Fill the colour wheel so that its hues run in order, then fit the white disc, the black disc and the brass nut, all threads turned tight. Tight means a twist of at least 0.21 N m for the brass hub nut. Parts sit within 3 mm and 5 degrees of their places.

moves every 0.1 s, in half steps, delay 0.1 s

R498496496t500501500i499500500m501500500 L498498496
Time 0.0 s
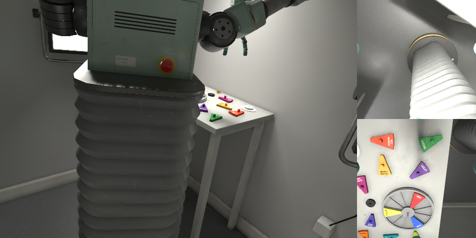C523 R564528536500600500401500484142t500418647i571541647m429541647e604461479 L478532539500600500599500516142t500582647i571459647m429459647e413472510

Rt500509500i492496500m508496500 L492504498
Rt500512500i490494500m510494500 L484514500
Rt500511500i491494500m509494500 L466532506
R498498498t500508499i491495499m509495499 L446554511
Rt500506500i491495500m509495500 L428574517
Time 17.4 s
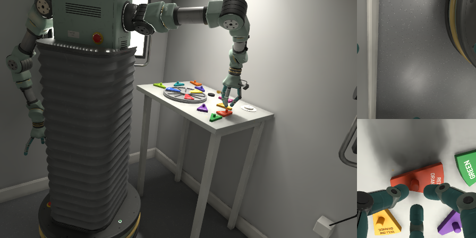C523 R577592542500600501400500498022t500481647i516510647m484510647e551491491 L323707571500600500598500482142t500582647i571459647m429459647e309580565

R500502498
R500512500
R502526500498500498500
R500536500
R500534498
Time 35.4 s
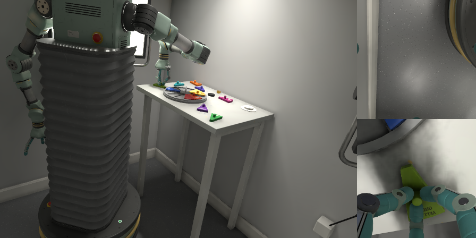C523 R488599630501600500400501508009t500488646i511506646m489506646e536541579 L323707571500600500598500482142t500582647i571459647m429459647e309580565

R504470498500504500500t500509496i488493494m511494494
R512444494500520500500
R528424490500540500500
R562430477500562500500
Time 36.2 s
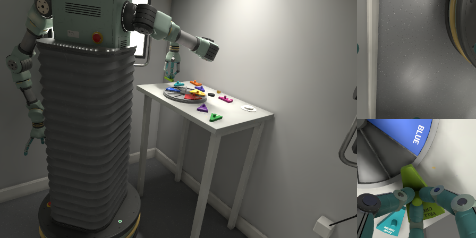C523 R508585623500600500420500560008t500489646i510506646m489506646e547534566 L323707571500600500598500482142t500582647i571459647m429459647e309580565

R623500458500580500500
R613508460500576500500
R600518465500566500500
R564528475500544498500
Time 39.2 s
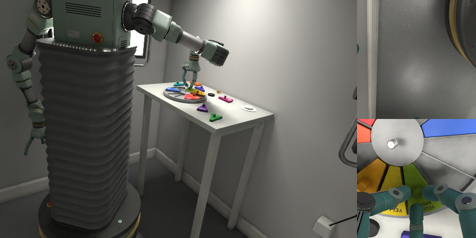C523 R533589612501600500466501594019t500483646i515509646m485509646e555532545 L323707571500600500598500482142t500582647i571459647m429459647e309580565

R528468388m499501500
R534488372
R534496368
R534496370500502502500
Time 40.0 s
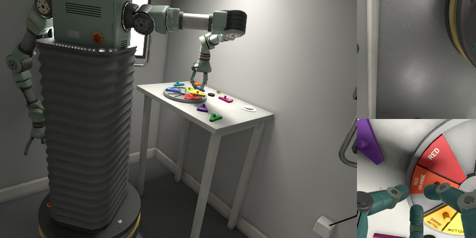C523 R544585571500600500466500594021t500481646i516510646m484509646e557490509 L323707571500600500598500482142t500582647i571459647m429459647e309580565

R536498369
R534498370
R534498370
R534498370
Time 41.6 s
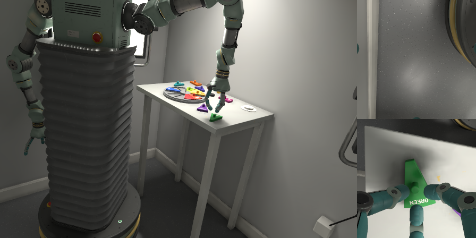C523 R558593520500600500466500594021t500481646i516510646m484509646e544472490 L323707571500600500598500482142t500582647i571459647m429459647e310580565

R502532500500500498500
R502532500
R500524498
R500512498
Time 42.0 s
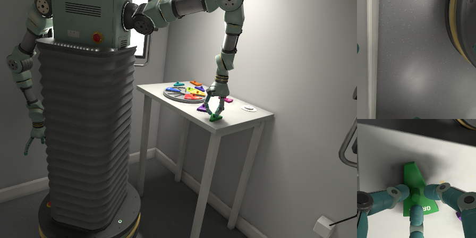C523 R559599520500600500466500594021t500481646i516510646m484509646e547476491 L323707571500600500598500482142t500582647i571459647m429459647e310580565

hold
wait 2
Rt500504500i496498500m503498500
R498496498500498500500
Rt500504500i496497500
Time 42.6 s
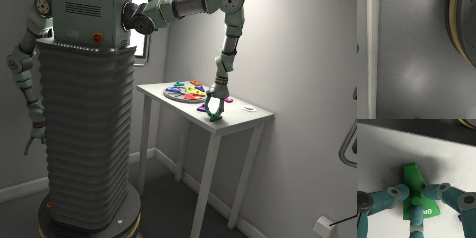C523 R559600520500600500466500594019t500483646i515509647m485509646e547477492 L323707571500600500598500482142t500582647i571459647m429459647e310580565

R498496498500496500500t500504500i496497500m503498500
Rt500504500m503498500
R498494500t500502499i497498498m502499499
R498486500t500508496i488493493m511494494
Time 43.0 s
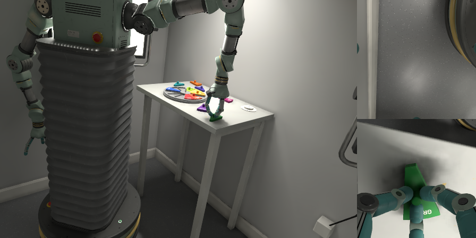C523 R559599520500600500464500593011t500487647i512507647m488507646e547477492 L323707571500600500598500482142t500582647i571459647m429459647e310580565

R498472500t500514492i481489487m519489488
R498444500500496500500t500514492m519489488
R496420504500490500500i482490488
R486408526500486500500m517490489
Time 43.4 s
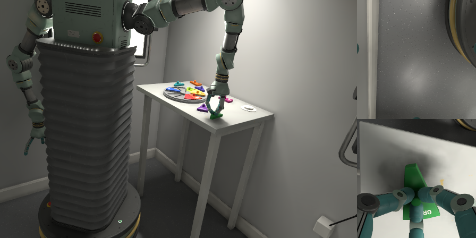C523 R559593520500600500463500593007t500489645i510505645m489506645e544471490 L323707571500600500598500482142t500582647i571459647m429459647e310580565

R475418556500482500500
R463444589502480500500
R457474607500480500500
R456492617500480500500
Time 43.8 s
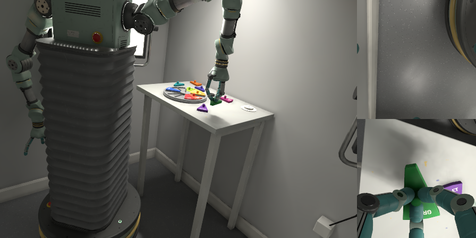C523 R554580533501600500451500587007t500489645i510505645m489506645e542465493 L323707571500600500598500482142t500582647i571459647m429459647e310580565

R456498619500480500500
R456498617502480500500
R454498617502480500500
R454498615502480500500
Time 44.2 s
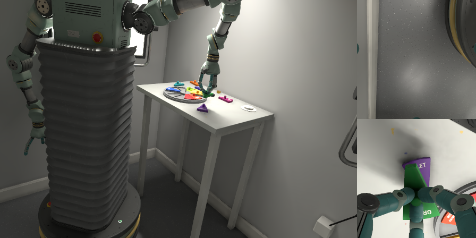C523 R547581552501600500442501582007t500489645i510505645m489506645e550473503 L323707571500600500598500482142t500582647i571459647m429459647e310580565

R454496617502480500500
R454496617502480500500
R456498617500480500500
R459498609500480500500
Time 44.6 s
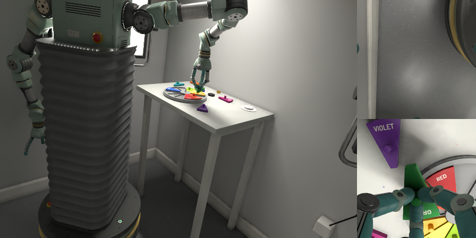C523 R539580573501600500432500574007t500489645i510505645m489506645e558493514 L323707571500600500598500482142t500582647i571459647m429459647e310580565

R463498599500484500500e509712566
R461496597502486500500
R455496605502484500500
R452496613500480500500
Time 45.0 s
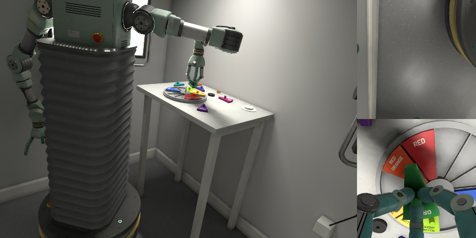C523 R533581591500600500425500566007t500489645i510505645m489506645e558526528 L323707571500600500598500482142t500582647i571459647m429459647e309580565

R452500617500480500500e468558638
R457514605500480498500e472530616
R467540582500484498500e473524586
R479554550502488498500
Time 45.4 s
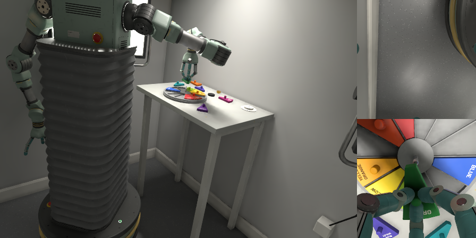C523 R525582611500600500417500556007t500489645i510505645m489506645e553535549 L323707571500600500598500482142t500582647i571459647m429459647e309580565

R488550522502492500500i483491489m518489488
R496532504
R500514498
R500504498
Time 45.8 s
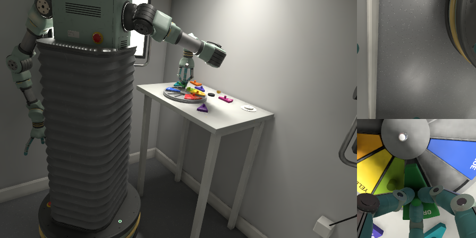C523 R523591616500600500415500552007t500489645i510505645m489506645e551538552 L323707571500600500598500482142t500582647i571459647m429459647e309580565

hold
hold
hold
R498502496500498500500
R498508496500496500500
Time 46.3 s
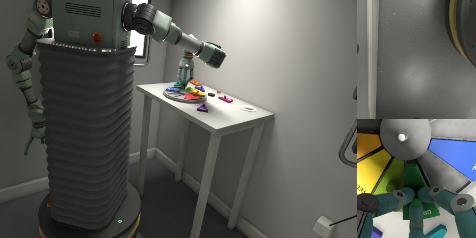C523 R523591616500600501415500552007t500489645i510505645m489506645e551539552 L323707571500600500598500482142t500582647i571459647m429459647e309580565

R498518496
R498522498
R500522498
R500518498
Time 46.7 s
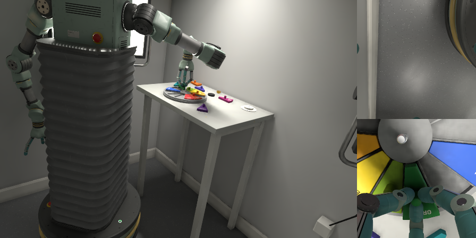C523 R523595616500600500414500551007t500489645i510505645m489506645e551541551 L323707571500600500598500482142t500582647i571459647m429459647e309580565

R500510498
hold
hold
hold
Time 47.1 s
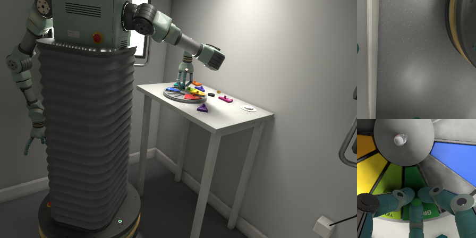C523 R523597616500600501414500551007t500489645i510505645m489506645e550541551 L323707571500600500598500482142t500582647i571459647m429459647e309580565

Rt500507497i491495495m509494495
R498496498t500501500i499500500m501500500
R500494498t500498500i501501500m499501500
R500492498t500497500i502501500m498501500
R500484498t500497499i503502499m497501499
R498472504
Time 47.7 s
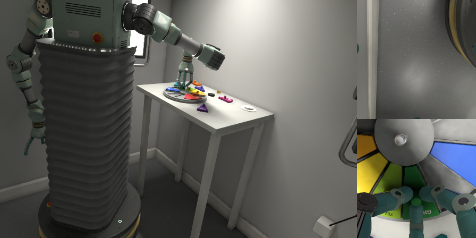C523 R523596616500600500414500551013t500485646i512507646m487507646e551541551 L323707571500600500598500482142t500582647i571459647m429459647e309580565

R492460524500496500500i503502500
R487456550500492500500t500498501i503502501m498501501e491474558
R479466580500488500500t500497501m498501501e477476584
R473480600500486500500i502501501m498502501e465474602
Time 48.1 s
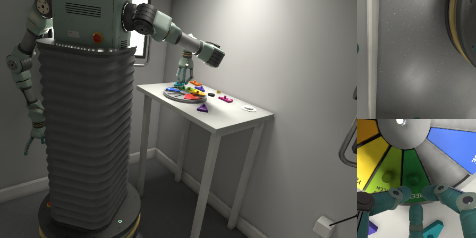C523 R522589623500600501412500548018t500483646i515509646m485508646e549537559 L323707571500600500598500482142t500582647i571459647m429459647e309580565

R472492612500486500500e453480609
R472496612500486500500e447478607
R473500604500486500500e445480597
R475504590500486500500
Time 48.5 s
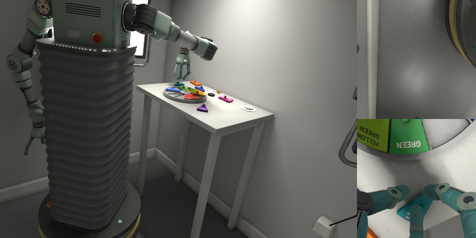C523 R517589643500600499408500540021t500481646i516509646m484510646e541533577 L323707571500600500598500482142t500582647i571459647m429459647e309580565

R483510564
R490514536502494500500
R498512512
hold
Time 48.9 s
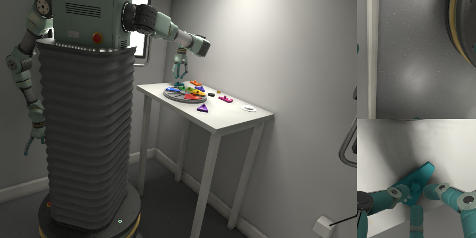C523 R514591652500600499406500535021t500481646i516509646m483510646e535533585 L323707571500600500598500482142t500582647i571459647m429459647e309580565

R500500498
hold
hold
R500504498
R500512498
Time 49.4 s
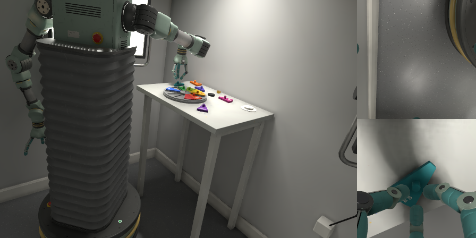C523 R514592652500600500406500535021t500481646i516509646m483510646e535533585 L323707571500600500598500482142t500582647i571459647m429459647e309580565

R500526498
R500534500
R500534500
R500526498
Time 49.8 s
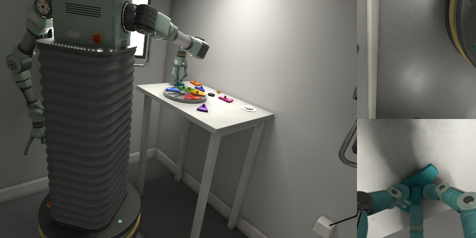C523 R514597653500600500406500535021t500481646i516509646m483510646e534537585 L323707571500600500598500482142t500582647i571459647m429459647e309580565

hold
hold
R500498498
hold
hold
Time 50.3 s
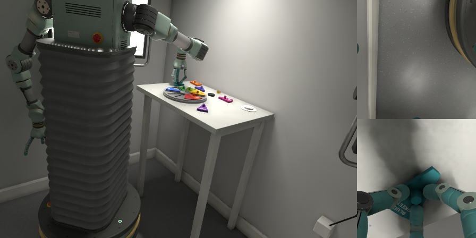C523 R515600653500600500406500535021t500481646i516509646m483510646e534538585 L323707571500600500598500482142t500582647i571459647m429459647e309580565

hold
R500498498500498500500t500503500i497498500m503498500
Rt500504500i496498500
R500496498500496500500i496498500m503498500
Rt500504500i496498500m504498500
Rt500504500
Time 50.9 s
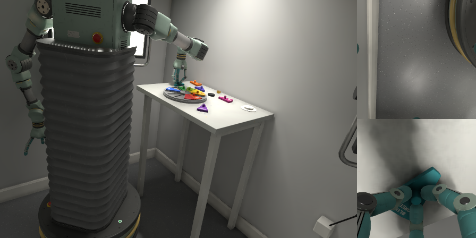C523 R515599653500600500406500534012t500486646i512507647m487507646e533537585 L323707571500600500598500482142t500582647i571459647m429459647e309580565

R500494498502498500500t500499500i499500500m501500500
R500484498t500508496i488493493m511494494
R500470496500494500500t500515491i479488485m520488486
R500444486500478498500t500518490i477487483m522487484
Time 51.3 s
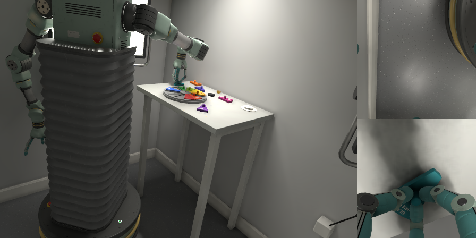C523 R515598653500600500405500532007t500488645i509506645m489506645e534536585 L323707571500600500598500482142t500582647i571459647m429459647e309580565

R500426474500456498500t500516491i480488486m520488486
R499430444500436500500
R501450416498424500500
R501476392498418500500
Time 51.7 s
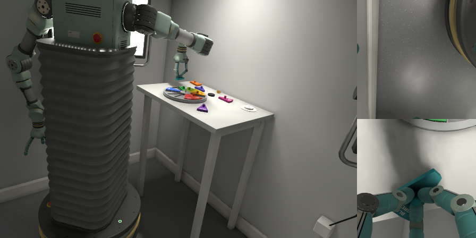C523 R515587645501600500400501500007t500488645i509505645m490506645e541529579 L323707571500600500598500482142t500582647i571459647m429459647e309580565

R500490386500416500500
R500496384498416500500
R500500386498416500500
R501508394498422500500
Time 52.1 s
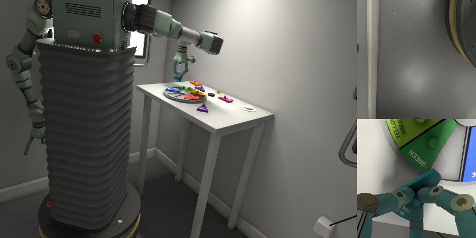C523 R515585625501600500413501450007t500488645i509505645m490506645e551525565 L323707571500600500598500482142t500582647i571459647m429459647e309580565

R501520406498430502500
R501528436498452502500
R500530466498474500500
R500520488500492500500
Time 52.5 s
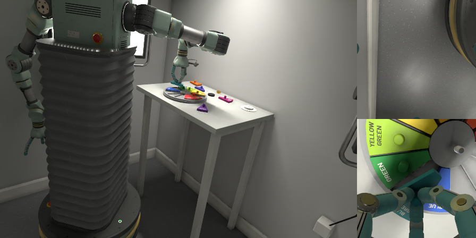C523 R515591612501600500435500424007t500488645i509505645m490506645e554524555 L323707571500600500598500482142t500582647i571459647m429459647e309580565

hold
hold
R498498498
hold
hold
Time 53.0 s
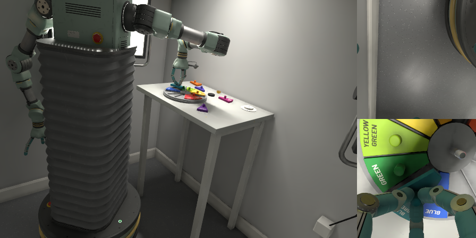C523 R515592612500600500435500424007t500488645i509505645m490506645e554525554 L323707571500600500598500482142t500582647i571459647m429459647e309580565

R500502500500496500500
R500508500500492500500
R498516498500492500500
R498520498
R500520498
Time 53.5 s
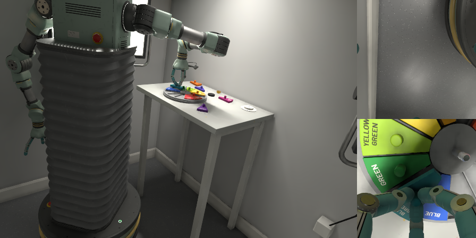C523 R515594612500600500438500422007t500488645i509505645m490506645e554526555 L323707571500600500598500482142t500582647i571459647m429459647e309580565

R500516498
R500510498
hold
hold
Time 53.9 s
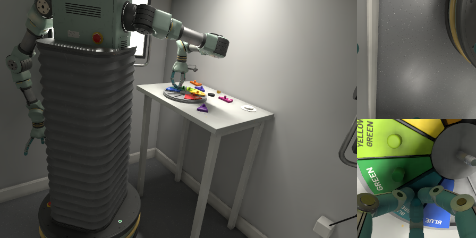C523 R515597612500600500438500421007t500488645i509505645m490506645e554527555 L323707571500600500598500482142t500582647i571459647m429459647e309580565

hold
Rt500508496i490494494m510494494
R500496498t500501500i499500500m501500500
R500494498t500498500i501501500m499501500
R500490498t500497500i502501500m498501500
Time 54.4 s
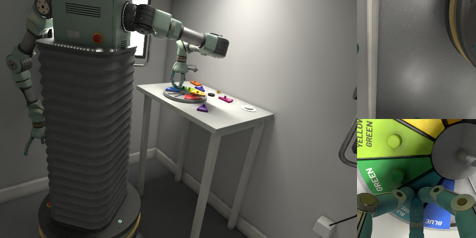C523 R515597612500600500438500422010t500487646i511506646m488507646e554527554 L323707571500600500598500482142t500582647i571459647m429459647e309580565

R498482498t500497499i502501499m498501499
R502472502
R520462516t500499500
R542458531t500498501i503502501m498501501
